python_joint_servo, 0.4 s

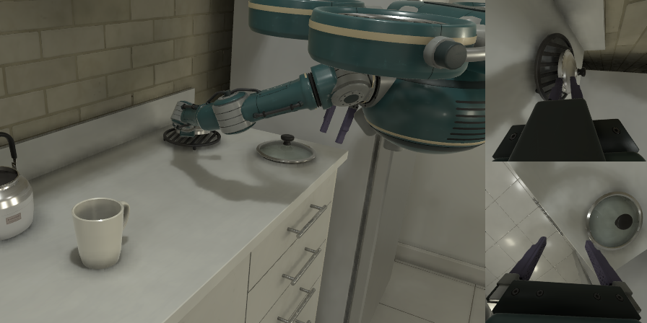R joints 86 7 -83 100 -92 82 1, 274 76 113, -1 26 -97, 100 4 0, 80. L joints 39 60 -44 54 132 -30 19, 515 413 57, 85 -24 -46, 44 -13 89, 16. Torso joints 599. Camera -850 676 523, 88 -28 -38, -28 -96 6
right.servo_j([1.507, 0.128, -1.445, 1.750, -1.614, 1.434, 0.009])
right.gripper.move(0.080)
left.servo_j([0.676, 1.044, -0.776, 0.946, 2.301, -0.523, 0.335])
left.gripper.move(0.016)
torso.move(0.599)

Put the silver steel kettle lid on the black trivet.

left.servo_j([0.883, 1.029, -1.003, 0.877, 2.073, -0.605, 0.608])
